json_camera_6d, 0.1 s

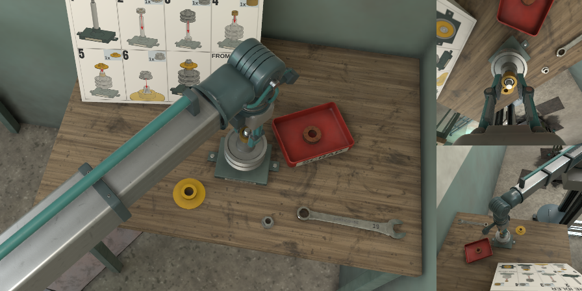R 58 -26 957, 0 42 91, 65 69 -32, 29. Base. Camera 1008, 0 -42 -91
{"arm": {"position": [0.058, -0.026, 0.957], "rotation": [0.764, -0.584, 0.275, 0.645, 0.693, -0.321], "gripper": 0.029}, "base": [0.000, 0.000, 0.000]}

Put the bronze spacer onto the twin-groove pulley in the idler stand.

{"arm": {"position": [0.058, -0.021, 0.968], "rotation": [0.764, -0.584, 0.275, 0.645, 0.693, -0.321], "gripper": 0.024}, "base": [0.000, 0.000, 0.000]}
